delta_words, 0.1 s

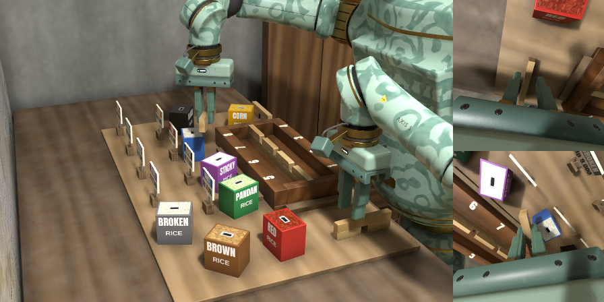R -48 422 1076, -1 100 0, -98 0 19, 11. L 204 474 794, 0 100 0, -40 0 92, 28. Base. Camera 541, 0 42 91, 100 1 0

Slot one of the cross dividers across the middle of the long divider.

R right 21 down 1 near 4 cw 9 close 11 L right 1 down 1 tipaway 0 B500500500
